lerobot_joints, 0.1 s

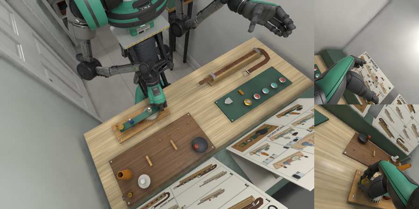R joints 5 28 -38 126 -5 -89 55, 376 -117 55, -2 -1 -100, 98 -19 -2, 18, tips 18 29 124, 24 60 124, 5 64 125, -10 43 56, -22 42 51. L joints 2 -1 16 140 19 -55 74, 486 260 391, 80 -60 -5, -60 -80 -2, 96, tips 15 12 123, 21 -106 124, 4 -106 125, -13 -107 122, -28 -104 102. Torso joints 399. Base. Camera 684 -247 770, -40 14 -91, 51 86 -9
{"right_j1.pos": 4.7, "right_j2.pos": 28.2, "right_j3.pos": -38.0, "right_j4.pos": 125.5, "right_j5.pos": -5.1, "right_j6.pos": -89.4, "right_j7.pos": 55.0, "right_grip.pos": 18, "right_thumb_x.pos": 18.1, "right_thumb_y.pos": 29.3, "right_thumb_z.pos": 123.6, "right_index_x.pos": 24.1, "right_index_y.pos": 59.6, "right_index_z.pos": 124.3, "right_middle_x.pos": 5.2, "right_middle_y.pos": 64.1, "right_middle_z.pos": 125.1, "right_ring_x.pos": -10.5, "right_ring_y.pos": 43.1, "right_ring_z.pos": 55.7, "right_little_x.pos": -21.9, "right_little_y.pos": 41.7, "right_little_z.pos": 51.1, "left_j1.pos": 2.4, "left_j2.pos": -1.2, "left_j3.pos": 16.2, "left_j4.pos": 140.2, "left_j5.pos": 19.4, "left_j6.pos": -54.9, "left_j7.pos": 73.7, "left_grip.pos": 100, "left_thumb_x.pos": 15.1, "left_thumb_y.pos": 12.0, "left_thumb_z.pos": 123.1, "left_index_x.pos": 21.1, "left_index_y.pos": -105.6, "left_index_z.pos": 124.2, "left_middle_x.pos": 4.0, "left_middle_y.pos": -106.2, "left_middle_z.pos": 125.3, "left_ring_x.pos": -12.6, "left_ring_y.pos": -106.9, "left_ring_z.pos": 121.5, "left_little_x.pos": -28.1, "left_little_y.pos": -104.4, "left_little_z.pos": 102.2, "t1.pos": 399.1, "forward.pos": 0.0, "left.pos": 0.0, "turn_left.pos": 0.0}

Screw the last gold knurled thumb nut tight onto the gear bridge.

{"right_j1.pos": 4.7, "right_j2.pos": 28.2, "right_j3.pos": -37.8, "right_j4.pos": 125.7, "right_j5.pos": -5.1, "right_j6.pos": -89.7, "right_j7.pos": 55.1, "right_grip.pos": 20, "right_thumb_x.pos": 19.1, "right_thumb_y.pos": 28.2, "right_thumb_z.pos": 123.6, "right_index_x.pos": 23.1, "right_index_y.pos": 61.1, "right_index_z.pos": 124.3, "right_middle_x.pos": 5.2, "right_middle_y.pos": 65.2, "right_middle_z.pos": 125.1, "right_ring_x.pos": -10.7, "right_ring_y.pos": 43.5, "right_ring_z.pos": 55.4, "right_little_x.pos": -21.4, "right_little_y.pos": 41.3, "right_little_z.pos": 51.6, "left_j1.pos": 2.4, "left_j2.pos": -1.3, "left_j3.pos": 16.1, "left_j4.pos": 140.2, "left_j5.pos": 19.3, "left_j6.pos": -54.9, "left_j7.pos": 73.7, "left_grip.pos": 100, "left_thumb_x.pos": 15.0, "left_thumb_y.pos": 12.0, "left_thumb_z.pos": 123.1, "left_index_x.pos": 21.1, "left_index_y.pos": -105.6, "left_index_z.pos": 124.2, "left_middle_x.pos": 4.0, "left_middle_y.pos": -106.2, "left_middle_z.pos": 125.3, "left_ring_x.pos": -12.6, "left_ring_y.pos": -106.9, "left_ring_z.pos": 121.5, "left_little_x.pos": -28.1, "left_little_y.pos": -104.4, "left_little_z.pos": 102.2, "t1.pos": 399.1, "forward.pos": -0.1, "left.pos": -0.2, "turn_left.pos": 0.0}
